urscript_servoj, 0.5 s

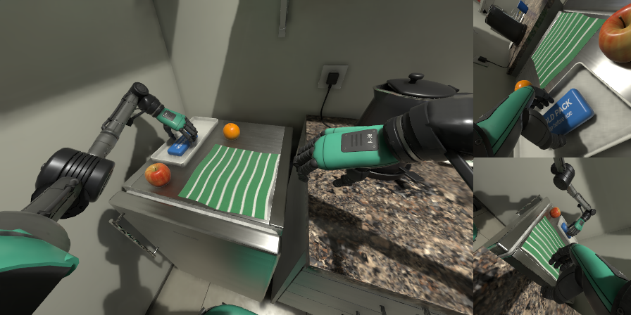R joints 98 59 -73 132 92 -61 -19, 406 -53 1012, 35 -1 -94, 4 100 0, 44, tips 15 17 124, 21 76 126, 4 76 125, -12 77 122, -28 79 109. L joints 70 44 -23 45 79 -97 -104, 603 442 888, 25 7 -97, -4 100 6, 69, tips 15 -4 124, 21 -88 126, 4 -89 125, -12 -89 122, -28 -95 107. Torso joints 207. Base. Camera 159 29 1263, 70 27 -66, 32 -95 -5
servoj([1.7184, 1.0253, -1.2781, 2.3061, 1.6003, -1.0692, -0.3297]) # right
rq_move(138) # right
set_thumb([0.015, 0.017, 0.124]) # right
set_index([0.021, 0.076, 0.126]) # right
set_middle([0.004, 0.076, 0.125]) # right
set_ring([-0.012, 0.077, 0.122]) # right
set_little([-0.028, 0.079, 0.109]) # right
servoj([1.2144, 0.7723, -0.3967, 0.7941, 1.3723, -1.6979, -1.8142]) # left
rq_move(71) # left
set_thumb([0.015, -0.004, 0.124]) # left
set_index([0.021, -0.088, 0.126]) # left
set_middle([0.004, -0.089, 0.125]) # left
set_ring([-0.012, -0.089, 0.122]) # left
set_little([-0.028, -0.095, 0.107]) # left
set_torso([0.207])
set_base([0.000, 0.000, 0.0000])

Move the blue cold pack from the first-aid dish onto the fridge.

servoj([1.7183, 1.0238, -1.2785, 2.3040, 1.6003, -1.0694, -0.3305]) # right
set_little([-0.027, 0.079, 0.109]) # right
servoj([1.1979, 0.7658, -0.3955, 0.7783, 1.3694, -1.6768, -1.8363]) # left
rq_move(135) # left
set_thumb([0.018, -0.045, 0.117]) # left
set_index([0.020, -0.065, 0.123]) # left
set_middle([0.004, -0.075, 0.124]) # left
set_ring([-0.013, -0.080, 0.122]) # left
set_little([-0.028, -0.081, 0.109]) # left
set_base([0.000, 0.000, -0.0002])
